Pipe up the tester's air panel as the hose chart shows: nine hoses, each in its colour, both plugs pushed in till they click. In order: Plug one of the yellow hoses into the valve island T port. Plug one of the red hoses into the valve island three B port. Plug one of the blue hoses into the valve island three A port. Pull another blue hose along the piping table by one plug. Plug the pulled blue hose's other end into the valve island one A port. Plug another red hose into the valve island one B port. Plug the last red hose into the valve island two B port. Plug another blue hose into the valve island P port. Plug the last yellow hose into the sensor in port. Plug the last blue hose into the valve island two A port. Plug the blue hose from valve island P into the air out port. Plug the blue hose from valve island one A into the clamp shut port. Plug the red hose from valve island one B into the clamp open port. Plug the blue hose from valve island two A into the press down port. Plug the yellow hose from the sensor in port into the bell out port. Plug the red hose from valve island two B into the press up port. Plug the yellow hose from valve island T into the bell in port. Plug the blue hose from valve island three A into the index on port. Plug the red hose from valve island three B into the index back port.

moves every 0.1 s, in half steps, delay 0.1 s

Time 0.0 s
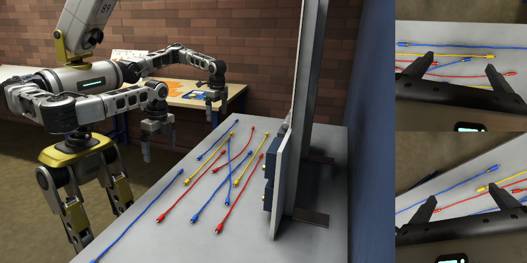C521 R467610482500600500559500581110e414558433 L520610576500600500559500581110e473548631

hold
B500500503
B500500509
B500500519
B500500529
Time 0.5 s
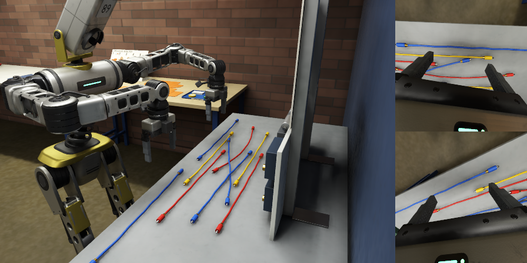C521 R468610484500600500557500582110e415558434 L519610579500600500558500582110e472548632

L500500503 B500500538
R502500501 B500500547
L499500502 B500500555
R500500503 B500500562
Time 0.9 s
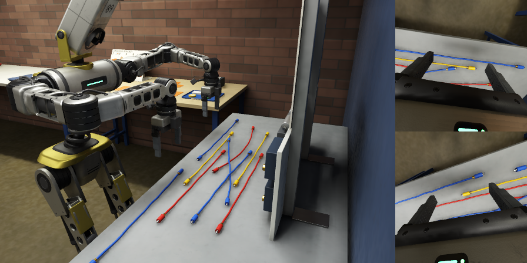C521 R475610496500600500545500589110e430558440 L512610598500600500545500589110e457548645

L499500502 B500500567
B500500572
B500500577
B500500580
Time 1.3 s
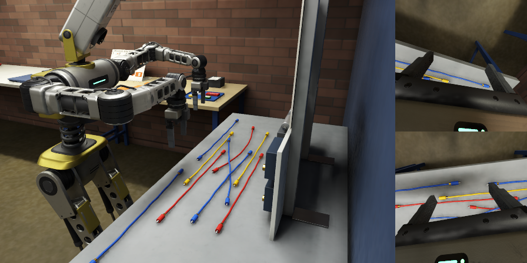C521 R481610517500600500525500597110e450558453 L496610624500600500525500597110e432548658

L499500502 B500500582
B500500582
B500500582
B500500580
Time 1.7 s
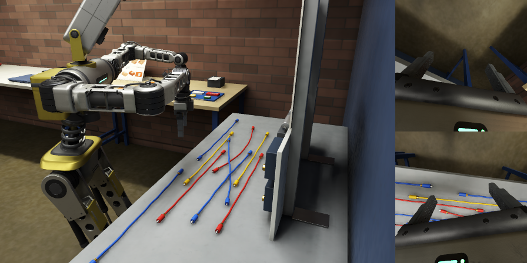C521 R483610539500600500504500600110e464558466 L474610646500600500504500600110e409548665

B500500577
B500500573
B500500568
B500500562
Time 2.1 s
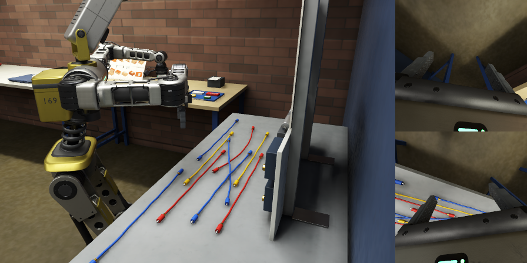C521 R480610561500600500481500598110e478558487 L448610664500600500482500598110e379548668

B500500555
L501500498 B500500547
B500500538
R501500498 B500500529
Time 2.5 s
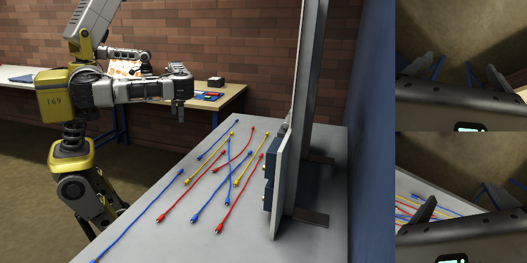C521 R475610576500600500466500594110e485558504 L427610673500600500466500594110e357548665

B500500520
L501500498 B500500510
R501500498 L503500500 B504500503
B514500500
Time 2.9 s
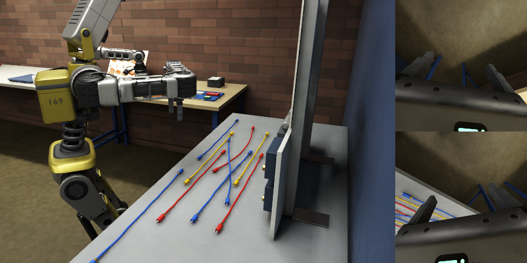C521 R474610581500600500461500592110e488558510 L421610675500600500462500592110e350548664

B527500500
B540500500
B551500500
B559500499
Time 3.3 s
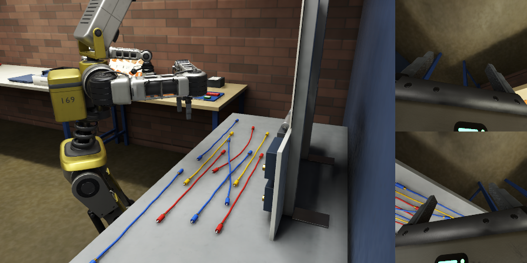C521 R488610587500600500462500592110e502558516 L435610681500600500462500592110e364548670

B563500499
B563500500
B560500500
B554500500
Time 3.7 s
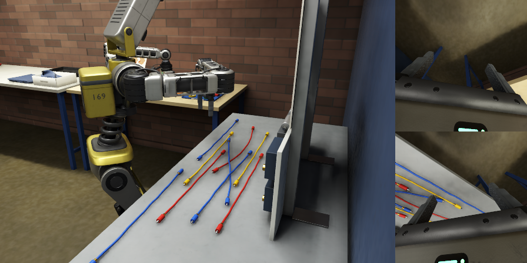C521 R510610596500600500462500592110e521558524 L457610690500600500462500592110e383548678

B545500500
B534500500
B521500500
B508500499
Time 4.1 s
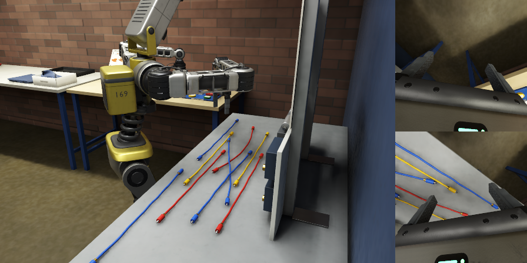C521 R528610603500600500462500592110e541558532 L475610697500600500462500592110e404548686

B500500493
B499500484
B500500472
L504502498 B501500461
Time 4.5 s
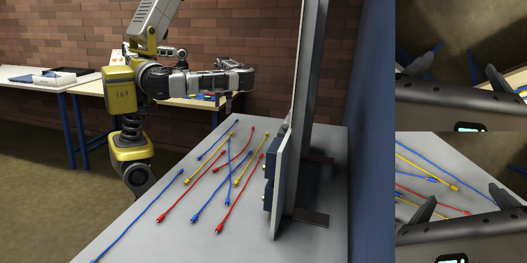C521 R529610599500600500466500594110e540558528 L481610695500600500466500594110e409548687

R501500498 B500500451
R500500497 L501498498 B500500443
B500500435
B501500429
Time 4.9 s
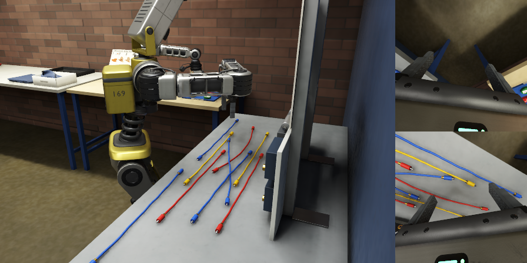C521 R535610583500600500482500598110e533558511 L503610686500600500482500598110e431547690

R501500498 B501500424
L501500498 B500500422
B500500420
B500500420
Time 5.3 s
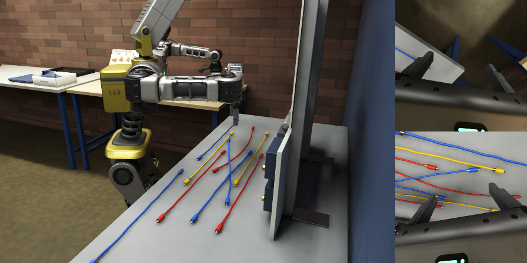C521 R537610559500600500505500600110e520558489 L530610667500600500505500600110e462547688

B500500422
B500500426
B500500431
B500500437
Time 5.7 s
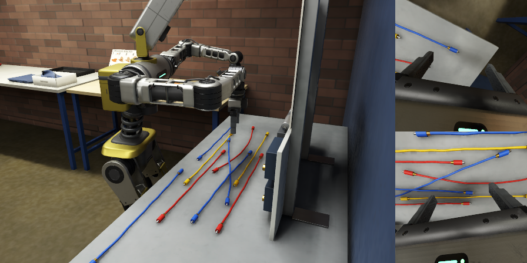C521 R535610539500600500525500597110e506558476 L550610646500600500525500597110e483547681

B500500445
R499500502 B500500454
L500500503 B500500464
B500500474
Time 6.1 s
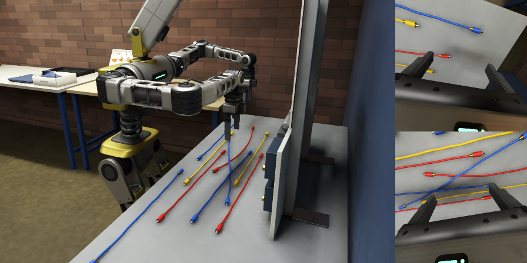C521 R531610523500600500540500591110e489558464 L563610626500600500541500591110e506547670

R502500501 B500500486
R502500501 L499500502
R500500503
hold
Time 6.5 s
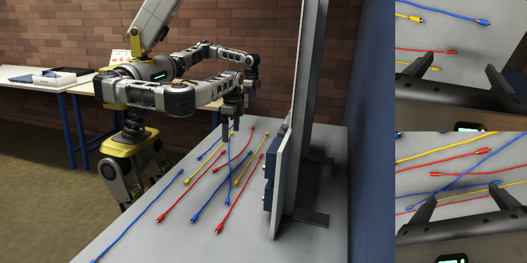C521 R530610521500600500543500590110e487558464 L564610624500600500543500590110e508548669

hold
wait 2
R497500503502502501500
R493502508507504504500
R490502512515504505500
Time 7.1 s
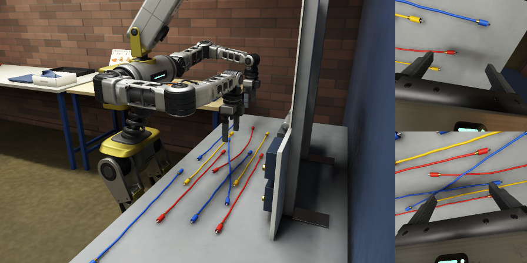C521 R529610522499600501544500590110e487558463 L564610624500600500543500590110e508548669

R486500517519508506500e492504488
R482500521523512510500e491504487
R479496527526514512500e486504480
R475492532532516515500e483510477
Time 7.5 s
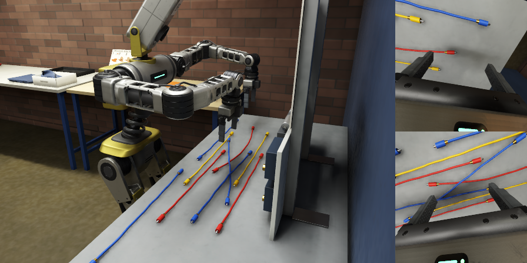C521 R526610526494599516550489586110e484560460 L564610624500600500543500590110e508548669

R473484537538520517500e480514475
R473476540544526520500e475514471
R475468542547530522500e472520471
R477456541550532528500e468518467
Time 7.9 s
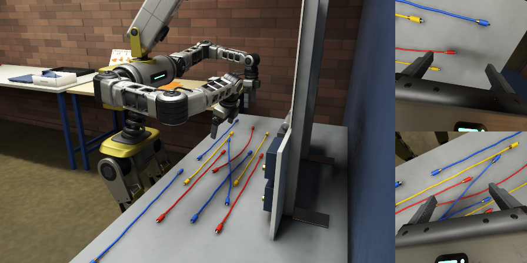C521 R521607533488590541563475574110e481562456 L564610624500600500543500590110e508548669

R483444538553536530500e467520468
R489432531555540534500e462524467
R500420521558544537500e458522466
R509414508561548542500e452518464
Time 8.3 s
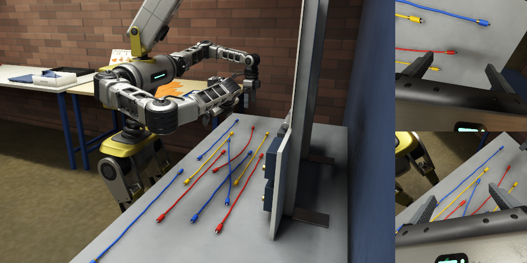C521 R517593541488560579588470537110e471567447 L564610624500600500543500590110e508548669

R522408493562550548500e451516465
R534406476562552551500e447518467
R544408459564554555500e441520467
R552416437564556561500e437518469
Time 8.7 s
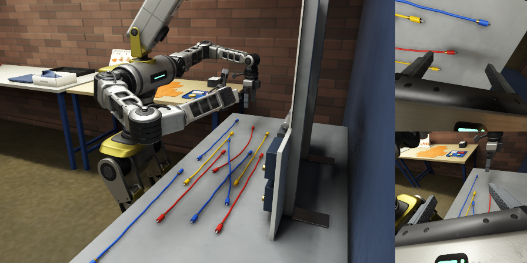C521 R522576540505523597600492497110e463569442 L564610624500600500543500590110e508548669

R559430416564556563500e434518472
R561446399564556566500e434510475
R558468384565554569500e430508477
R553490371563554571500e429508481
